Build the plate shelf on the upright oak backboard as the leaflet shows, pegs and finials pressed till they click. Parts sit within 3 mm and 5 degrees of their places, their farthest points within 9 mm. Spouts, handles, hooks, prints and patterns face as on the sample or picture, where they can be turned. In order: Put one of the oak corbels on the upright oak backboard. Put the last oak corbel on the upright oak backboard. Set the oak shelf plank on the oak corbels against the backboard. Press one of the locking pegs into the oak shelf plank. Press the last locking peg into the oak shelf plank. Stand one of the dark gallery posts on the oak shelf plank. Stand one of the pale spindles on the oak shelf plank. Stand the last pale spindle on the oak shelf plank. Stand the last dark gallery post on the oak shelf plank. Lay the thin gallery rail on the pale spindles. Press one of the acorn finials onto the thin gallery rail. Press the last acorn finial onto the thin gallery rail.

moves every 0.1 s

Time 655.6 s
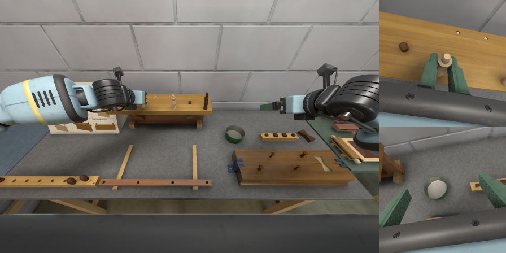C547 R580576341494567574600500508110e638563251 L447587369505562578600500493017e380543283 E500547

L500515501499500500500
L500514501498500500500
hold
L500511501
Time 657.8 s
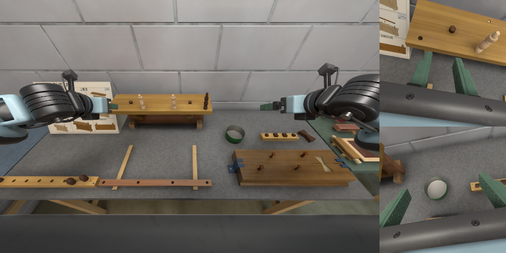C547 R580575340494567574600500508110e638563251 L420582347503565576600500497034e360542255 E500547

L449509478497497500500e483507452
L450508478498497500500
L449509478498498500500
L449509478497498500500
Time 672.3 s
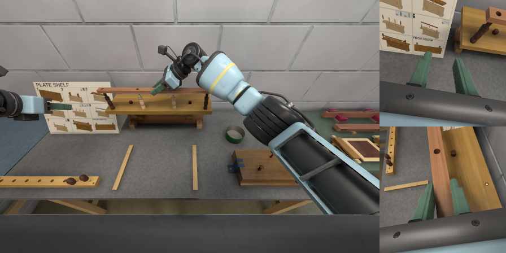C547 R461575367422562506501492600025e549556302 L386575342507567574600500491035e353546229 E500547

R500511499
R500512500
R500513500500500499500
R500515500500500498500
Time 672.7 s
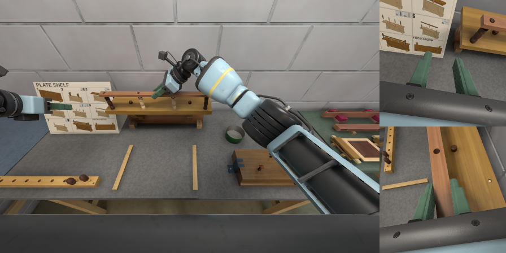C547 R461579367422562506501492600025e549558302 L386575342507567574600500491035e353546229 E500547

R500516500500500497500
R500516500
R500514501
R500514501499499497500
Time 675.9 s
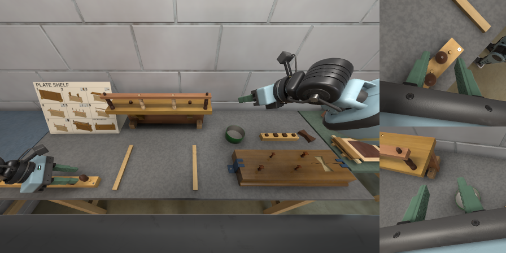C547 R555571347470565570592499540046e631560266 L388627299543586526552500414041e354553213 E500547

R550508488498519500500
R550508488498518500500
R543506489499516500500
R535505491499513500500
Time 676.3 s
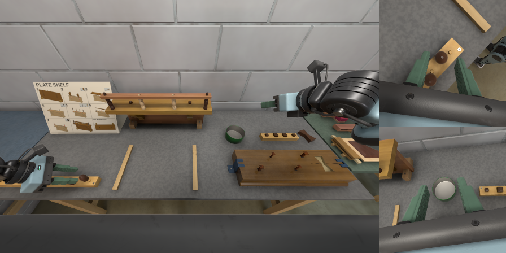C547 R575574342489566574599500514046e638557253 L388627299543586526552500415041e354553213 E500547

R519503495499507500500
R506501499
R500501501
hold
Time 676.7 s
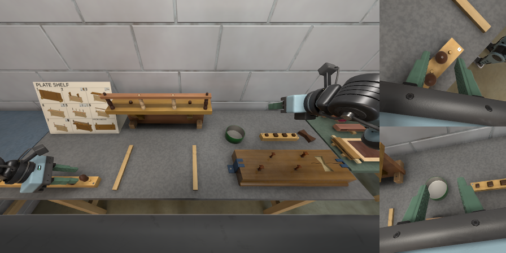C547 R580575340494567574600500508046e640556250 L388627299543586526552500415041e354553213 E500547

hold
hold
L503508502500500501500
L505515504
L506518505e497493516
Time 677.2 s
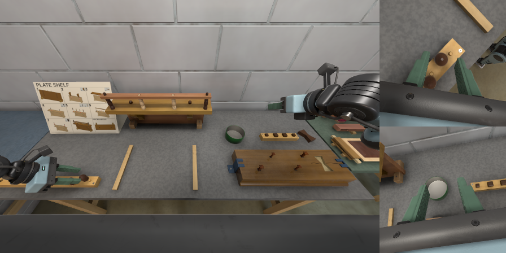C547 R580575341494567574600500508046e640556250 L389631299542587526552500414041e353552215 E500547

L505517504501500500500e498493515
L504514502
L503509502
L502504501
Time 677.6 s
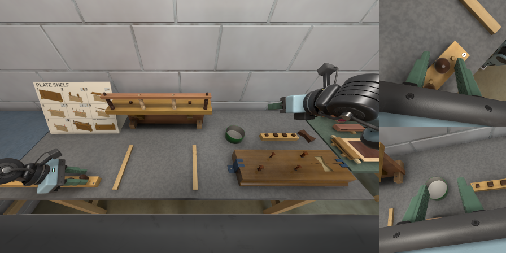C547 R580576341493567574600500508046e640556250 L391637301542586527552501414041e353551221 E500547

hold
hold
L500500500500500500469
hold
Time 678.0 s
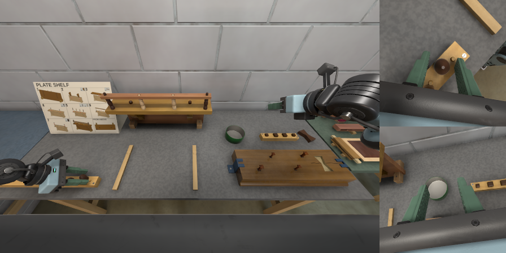C547 R580575341493567574600500508046e640556250 L391637301542587527552501415037e353551221 E500547

hold
hold
hold
hold
L500487500
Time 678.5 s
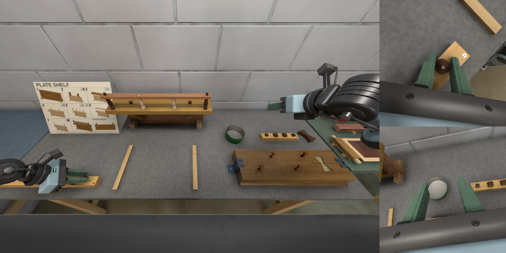C547 R580576341493567574600500508046e640556250 L391637301542587527552501415023e353551221 E500547

L501473500
L508465503500499500500
L517464508500498500500
L529467515499497500500
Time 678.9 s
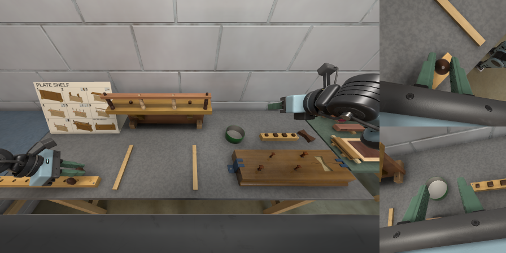C547 R580575341493567574600500508046e640556250 L396622303542587528554501416023e353550217 E500547

L538472519499496500500
L543475521500495500500
L543475521500495499500
L542475521500495499500
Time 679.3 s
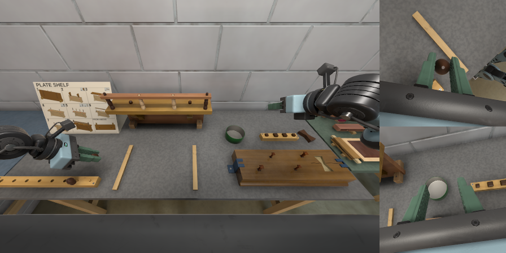C547 R580576341494567574600500508046e640556250 L414611312540587530559500420023e353548228 E500547

L542475521500495500500
L542475521500495500500
L542474522500495499500e510486542
L543475522501495499500e514482544
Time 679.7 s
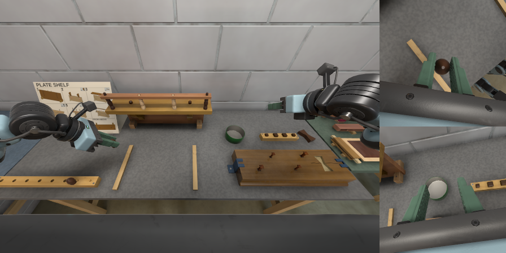C547 R580576341494567574600500508046e640556250 L430602320538587532564500423023e357544246 E500547

L543476521501495500500e518483545
L543478520500495500500e522484545
L543477522500495499500
L544478522500494499500
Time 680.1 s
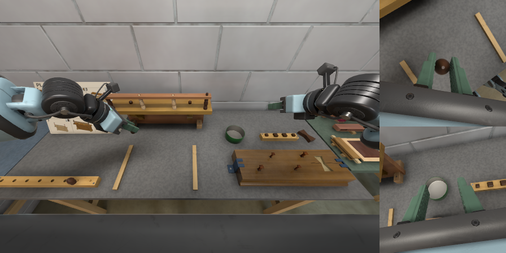C547 R580576341494567574600500508046e640556250 L451591330536586536571500429023e366537265 E500547

L544479521500494500500
L544479522500495500500
L544481522500495500500e539482536
L545482522500495499500e541483533
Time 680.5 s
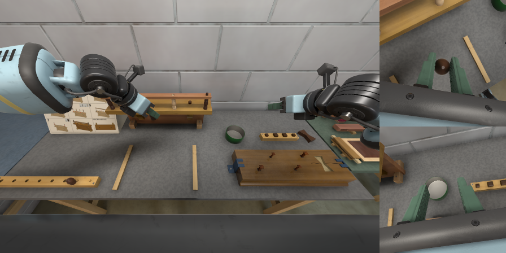C547 R580576341494567574600500508046e640556250 L468583338533587538575500434023e381530282 E500547

L545483522500495499500e542485529
L545482522501495499500
L545483523501495500500
L545485523500495500500
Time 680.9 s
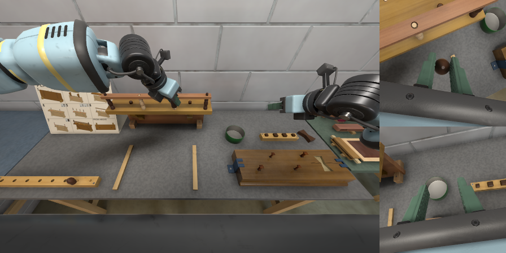C547 R580576341494567574600500508046e640556250 L490575349530587540581500441023e400524294 E500547

L545484522500494500500
L545484522501494500500
L545484522501495499500
L542489523500496499500
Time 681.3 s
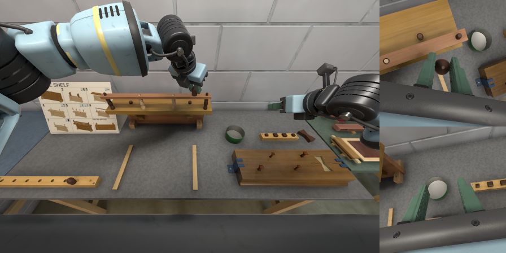C547 R580576341494567574600500508046e640556250 L509568358527586543585499448023e422521300 E500547

L537495524500497500500
L530503523501498500500
L521507519
L509507512
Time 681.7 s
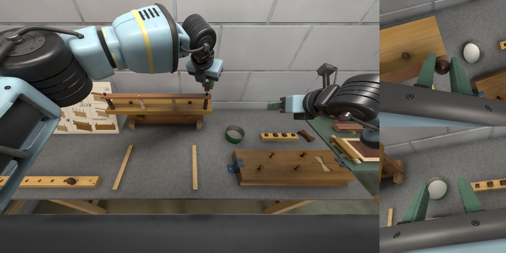C547 R580576341494567574600500508046e640556250 L521570367525586543587500450023e440524302 E500547

hold
hold
hold
L501505500500501501500
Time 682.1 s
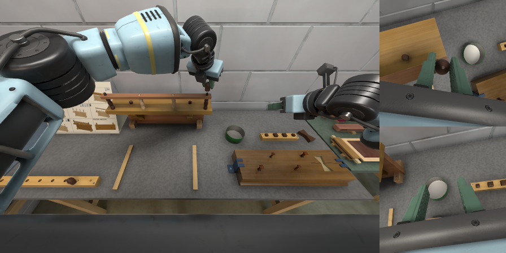C547 R580576341493567574600500508046e640556250 L521570367526586544586500450023e441525302 E500547

L501510500501502502500
L501513500501502501500
L500512500
L499513500499500501500e502502501
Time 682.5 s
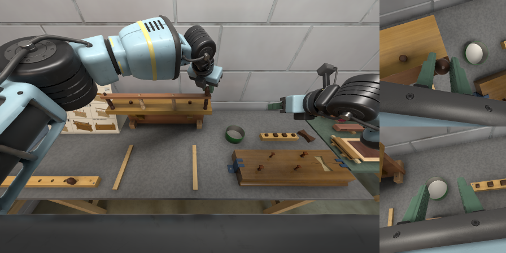C547 R580576341493567574600500508046e640556250 L521576367525586544585502448023e441527303 E500547

L500513500498500501500
L500515500497500501500
L500519501497500502500
L500520501
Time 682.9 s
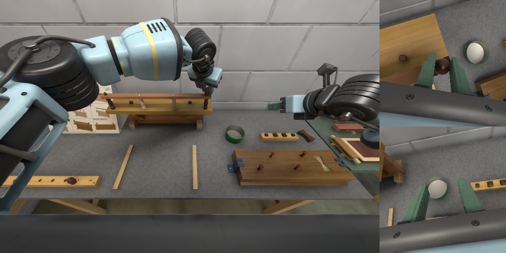C547 R580575341494567574600500508046e640556251 L521576368525587544585502448023e442527304 E500547

hold
hold
hold
L500508500499500500500
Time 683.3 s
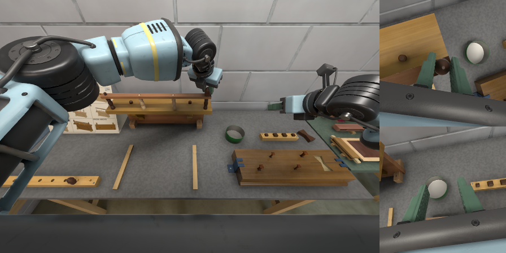C547 R580576341493567574600500508046e640557251 L521577368525587543585502448023e442527303 E500547

L500499499501500500500
L500497499
hold
L500497499501500499500
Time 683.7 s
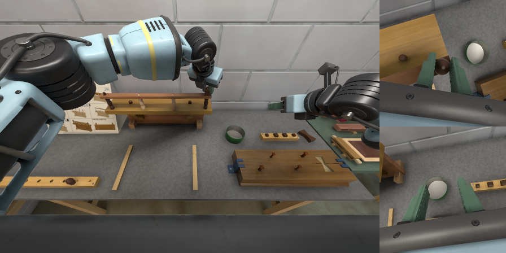C547 R580575340493567574600500508046e640556250 L521576367525586544585502448023e441526302 E500547

hold
hold
L500503502499500500500
L500505503499500501518
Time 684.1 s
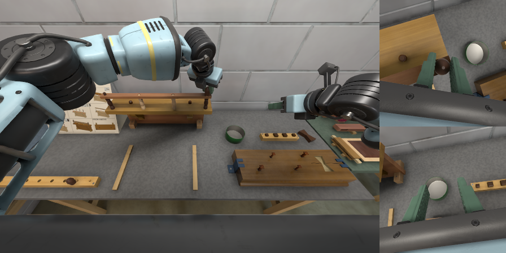C547 R580575340493567574600500508046e640556250 L521576367525586544585502448023e441526303 E500547

L500504502
hold
hold
L499499499
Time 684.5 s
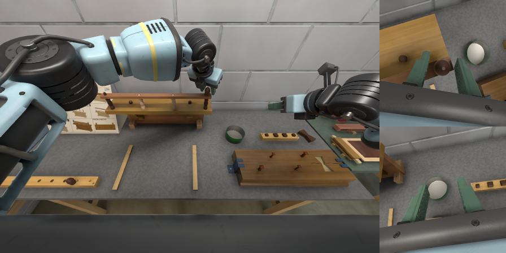C547 R580575340493567574600500508046e640556250 L521577368525586544585502448041e442527303 E500547

L497490496
L495478491
L489471486
L482470483500499499500
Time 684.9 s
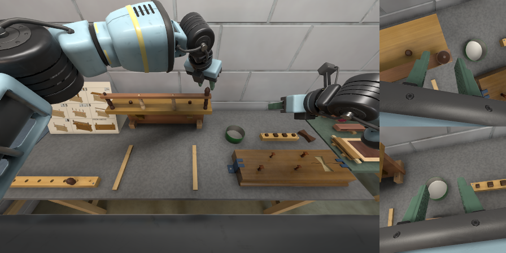C547 R580575340493567574600501508046e640556250 L517567363525586544586502448041e437522302 E500547

L470478483501496499500
L459489483502494499500
L451497483503493500500
L447499482503493500500e449491484
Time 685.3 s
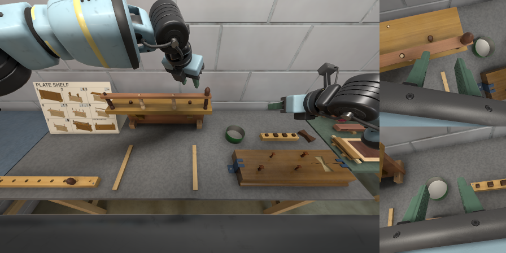C547 R580575340493567574600501509046e640556250 L502562357522584549589503455041e419516298 E500547

L446500482503493499500e449494481
L446500482502492499500e452497479
L446500482502492499500e453499476
L446500482503492500500
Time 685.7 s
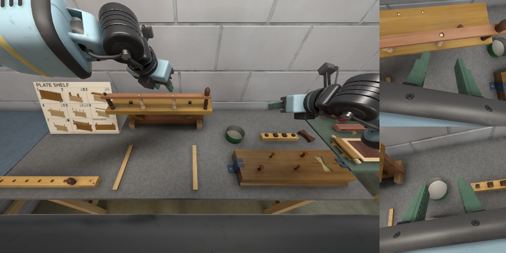C547 R580575340493567574600501508046e640556250 L476562348517581556594503466041e398514289 E500547

L446502482503492500500
L446498482503493499500
L446500482502493499500
L446501482502492500500e461511464
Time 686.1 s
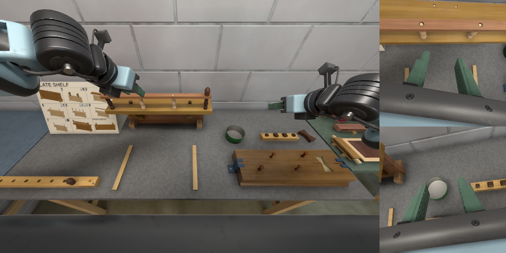C547 R580575340493567574600500509046e640556250 L453562341512578561597503477041e379519275 E500547

L446501482503492500500e466513461
L447500482503492500500e466517458
L446501482502492499500e469521457
L447501482502493499500e473524455
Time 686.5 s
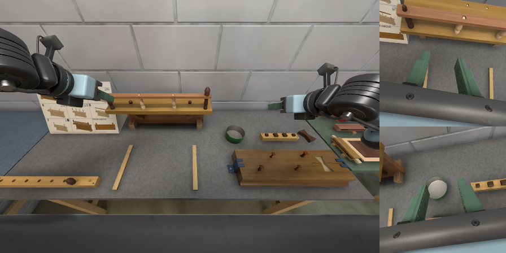C547 R580575341493567574600500509046e640557250 L430562333505576565599503489041e364526258 E500547

L449503481503493500500e476526454
L451509480503493500500
L455511480503493500500
L459517479502494500500
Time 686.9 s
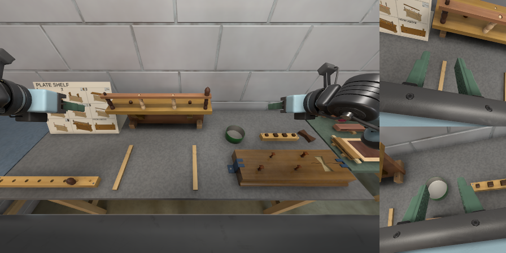C547 R580575340493567574600500508046e640556250 L409565325499573569600503499041e355539238 E500547

L463521478502495499500
L465525477501495499500
L469530476501495500500
L473535475501496500500e506529453
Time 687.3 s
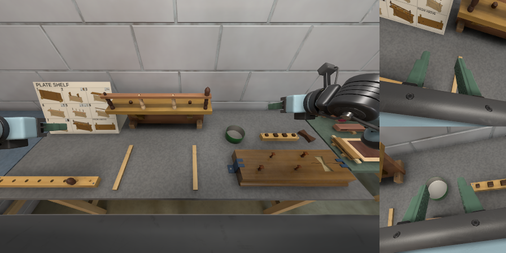C547 R580575340493567574600500508046e640556250 L395577315495571570600502506041e353551217 E500547

L477539475502497500500e510530451
L479542475501497500500e513526453
L479546474501497500500e517520453
L481546474501497500500e519516453
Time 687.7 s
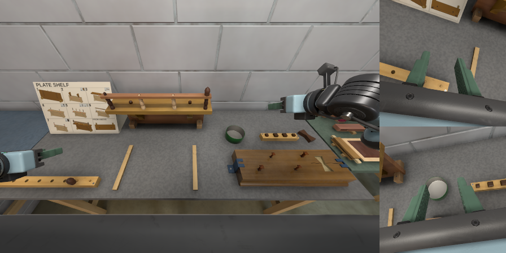C547 R580575341493567574600500508046e640556250 L387593305492570571600501510041e358562197 E500547

L482546472501497500500e521514457
Re499501501 L484546474501497500500e522512462
Re500497499 L487549480e518512473
L491549487500499499500e514513484
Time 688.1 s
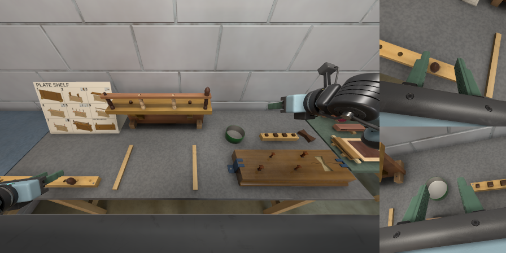C547 R580575341493567574600500508046e640556250 L379615294490569572599501513041e367568181 E500547

L495546493
L498538498
L500521500
hold
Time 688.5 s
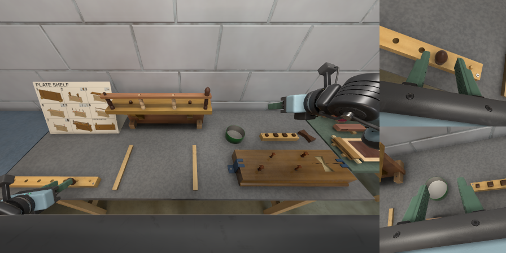C547 R580575340493567574600500508046e640556250 L379628293490569572599500514041e370574180 E500547

hold
hold
hold
Le495492503
Le489482506
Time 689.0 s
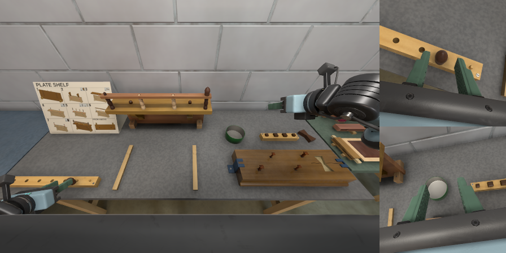C547 R580575341493567574600500508046e640556250 L379628293490569572599500514041e369573180 E500547

L499500500e487477509
Le487477512
Le489479511
Le493486508
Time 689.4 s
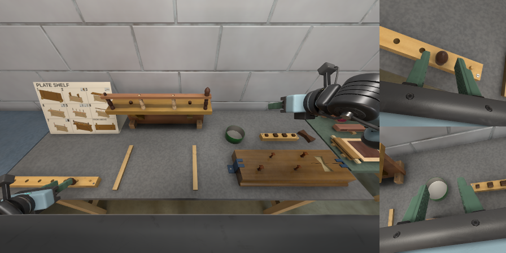C547 R580576340493567574600500508046e640555250 L378628292490569571599500514041e363562184 E500547

L500501500500500501500
hold
hold
hold
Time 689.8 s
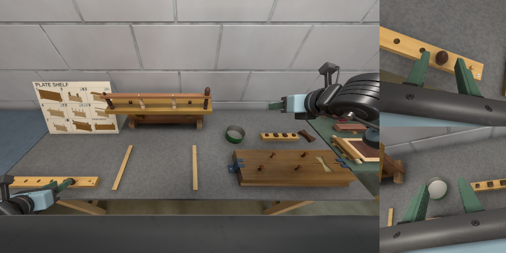C547 R580575340493567574600500508046e640556250 L378628293490569572599501514041e363561185 E500547

L499500500497504500500
L499499501494509499500
L499499502493512499500
L499499502494511500500
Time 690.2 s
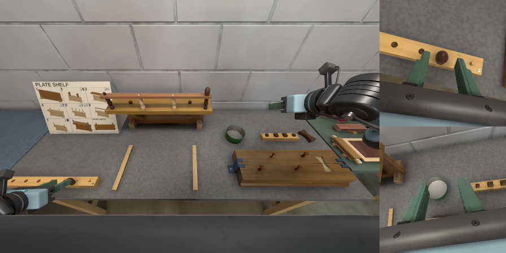C547 R580575340493567574600500508046e640556250 L378628293499574567600501501041e360553189 E500547

L499499502496507500500
hold
L500500500
hold
L500501500
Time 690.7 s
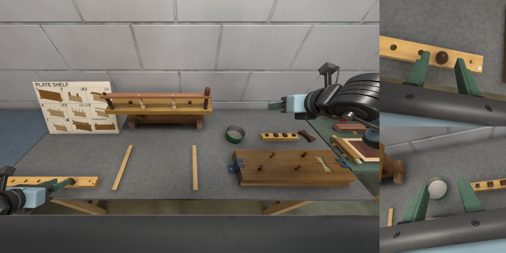C547 R580575340493567574600500508046e640556250 L378627293502576565600500496041e358549192 E500547

L500506504
L501512508
L501515509
L500514509
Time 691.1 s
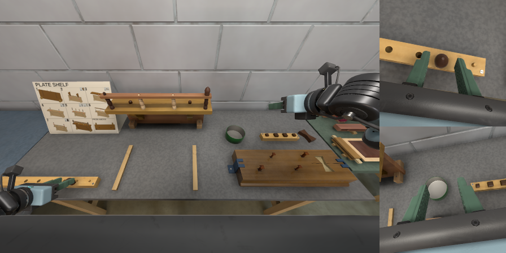C547 R580575340493567574600500508046e640556250 L378631295502576565600500496041e357551196 E500547

L500511506501500499500
L500508504
L500504502500500500500
hold
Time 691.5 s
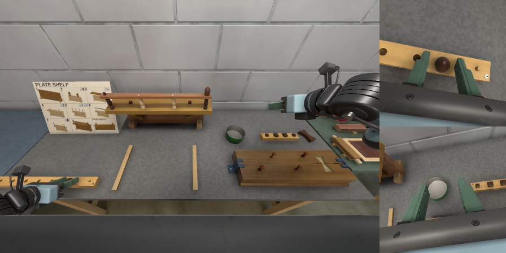C547 R580575340493567574600500508046e640556250 L378635298503575566600500496041e356553200 E500547

hold
L501500500500500500469
hold
L500500500
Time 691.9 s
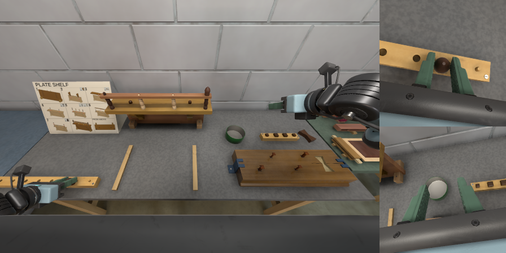C547 R580575340493567574600500508046e640556250 L378635298502576566600500496024e356553200 E500547

hold
hold
hold
L500487500
L500474501
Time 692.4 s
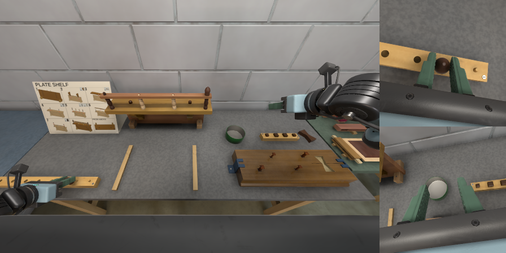C547 R580575340493567574600500508046e640556250 L378633298502575566600500496023e356552199 E500547

L503465505
L507461513500499500500
R500500500 L512461524500498500500
L515464533500497500500
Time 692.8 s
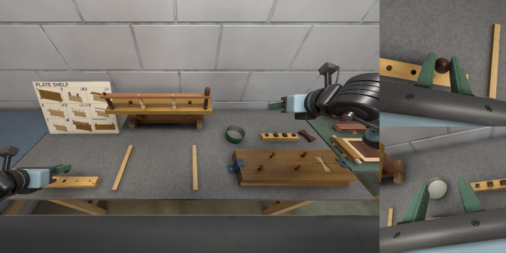C547 R580575340493567574600500508046e640556250 L382616305501576565600500498023e356548200 E500547

L517466537500496500500
L517466537500496500500
L517466536500496500500
L517466536501496500500
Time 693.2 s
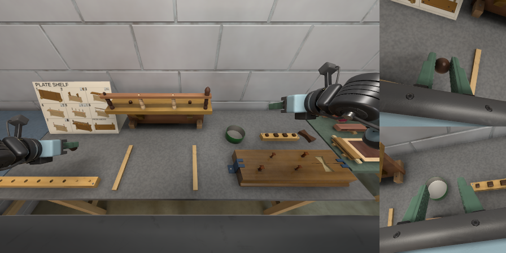C547 R580575340494567574600500508046e640556250 L389601321497576565600500504023e353548216 E500547

L517466536501497500500
L517466536500497500500
L517466536500496500500
L517466536500496500500e508485546
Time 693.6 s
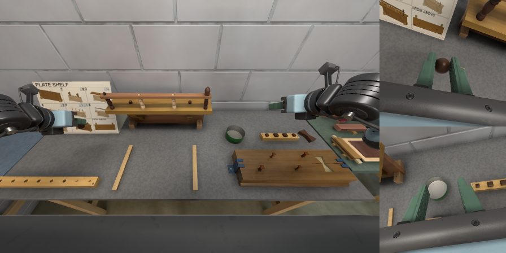C547 R580575340494567574600500508046e640556250 L396589335494576565600500509023e354546236 E500547

L517466536500496501500
L516465536501496501500
L517467535500497500500
L517468536500497500500
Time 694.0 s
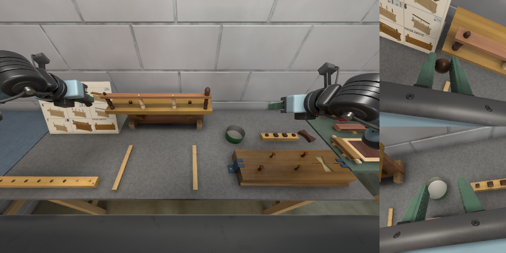C547 R580575340494567574600500508046e640556250 L404573352490576565599500515023e360538254 E500547

L516474536500497500500
L514484536501497500500
L510497532
L506506525
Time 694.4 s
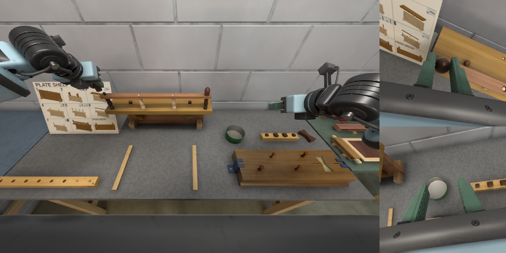C547 R580575340494567574600500508046e640556250 L409568366488575565598501518023e369534269 E500547

L502506514
hold
L500500500
hold
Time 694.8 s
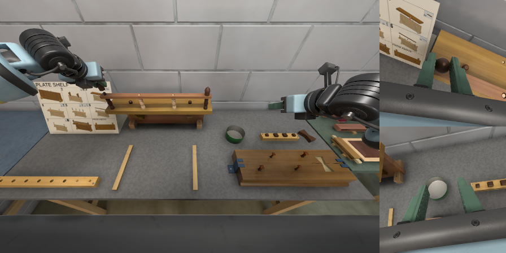C547 R580575340493567574600500508046e640556250 L410569369488575565598500518023e370535271 E500547

L500501500
L500505499499499500500
L500510499499499499500e501499501
L500512499
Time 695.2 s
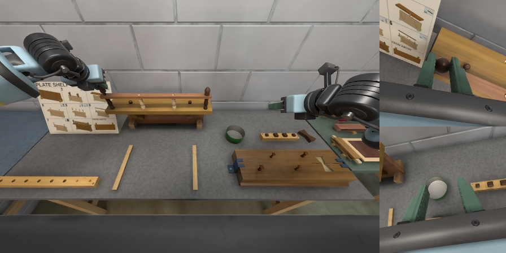C547 R580575340493567574600500508046e640556250 L410572369488576564598500519023e370535272 E500547

L500511499
L500513500499500500500
L500513501498499500500
L500514501497499499500
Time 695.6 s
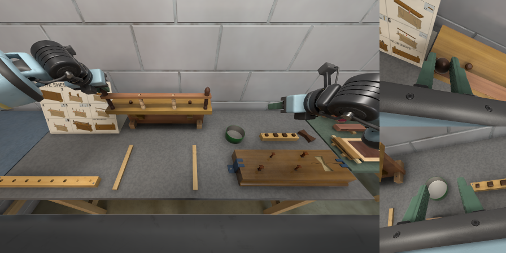C547 R580575340493567574600500508046e640556250 L410575369487576564598500520023e370536272 E500547

L500519500496500499500
L500519500
hold
hold
